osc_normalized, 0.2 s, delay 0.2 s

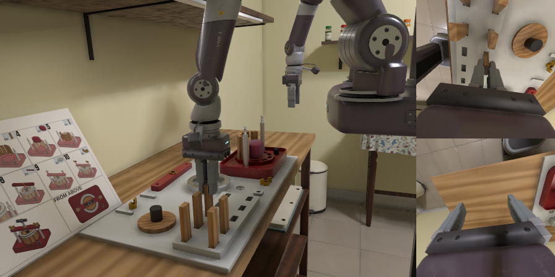R 323 -432 1029, 0 0 -100, 0 100 0, 94. L 374 330 944, 0 0 -100, 100 2 0, 14. Base. Camera 80 936 1222, 42 -88 -24, -91 -42 -5

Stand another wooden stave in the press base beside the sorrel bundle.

[0.000, 0.000, 0.000, 0.000, 0.000, 0.000, -1.00, -0.003, -0.001, 0.039, 0.000, 0.000, 0.000, 1.00, 0.000, 0.000, 0.000]
